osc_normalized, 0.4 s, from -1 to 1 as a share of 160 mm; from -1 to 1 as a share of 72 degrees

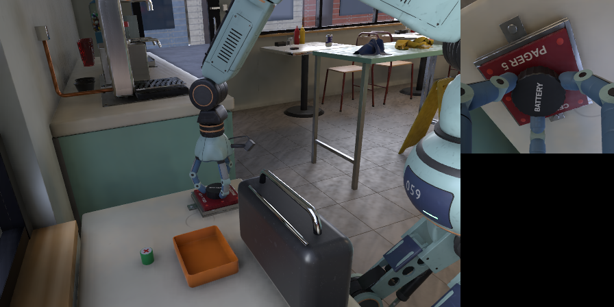R 472 -198 41, 0 0 -100, 66 75 0, 49, tips 0 -31 146, 29 17 146, -28 17 146. Base. Camera 526 574 458, -11 -92 -39, -99 15 -6

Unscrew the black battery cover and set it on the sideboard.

[0.007, -0.003, 0.000, -0.006, -0.003, 0.631, 0.51, 0.000, 0.000, 0.000, 0.000, 0.000, 0.000, 0.000, 0.000, 0.000, 0.000, 0.000, 0.000]
